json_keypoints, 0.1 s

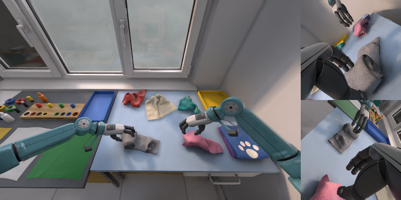R 464 -197 817, 0 0 -100, 21 98 0, 40, tips 15 19 124, 21 74 125, 4 75 126. L 475 131 747, 9 -36 -93, -23 90 -37, 60, tips 15 -10 125, 21 -84 126, 4 -84 125. Base. Head 0 43. Camera 178 0 1303, 73 0 -68, 0 -100 0
{"right": {"points": [464.2, -197.1, 937.5, 458.0, -226.4, 817.5, 470.4, -167.8, 817.5], "thumb": [14.9, 19.4, 124.4], "index": [21.3, 73.9, 125.2], "middle": [4.1, 74.7, 125.7]}, "left": {"points": [464.2, 173.9, 858.5, 466.3, 166.9, 732.2, 484.3, 95.0, 761.7], "thumb": [15.1, -9.5, 124.7], "index": [20.9, -84.3, 125.7], "middle": [3.8, -84.3, 125.4]}, "base": [0.0, 0.0, 0.000], "head": [0.001, 0.749]}

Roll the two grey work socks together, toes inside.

{"right": {"points": [464.1, -197.1, 937.6, 458.0, -226.3, 817.6, 470.3, -167.8, 817.6], "thumb": [14.8, 19.7, 124.3], "index": [21.3, 73.8, 125.3], "middle": [3.9, 74.1, 126.0]}, "left": {"points": [463.9, 173.7, 850.9, 466.6, 166.7, 724.7, 484.4, 94.7, 754.3], "thumb": [15.2, -9.9, 124.7], "index": [20.8, -83.7, 125.7], "middle": [3.9, -84.5, 125.4]}, "base": [-0.2, 0.1, 0.000]}
